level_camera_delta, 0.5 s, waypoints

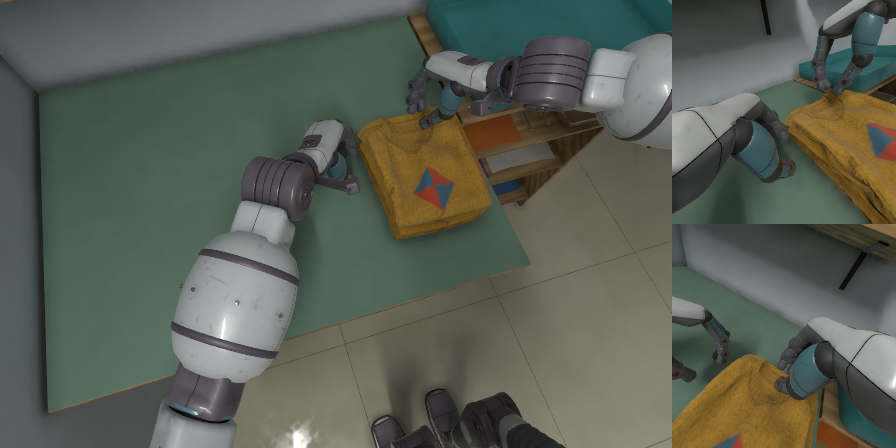R 174 609 479, -24 97 -1, -43 -10 89, 14, tips 21 41 154, 30 75 155, 6 75 154. L 37 673 401, 41 90 14, 1 14 -99, 38, tips 22 -29 153, 30 -87 155, 6 -88 154. Base. Camera 721, 2 93 38, 100 -2 0

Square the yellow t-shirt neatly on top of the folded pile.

R482509502503498498501t500500500i500500500m500500500 L500508505500501500500t500500500i500500500m500499500 B500500500
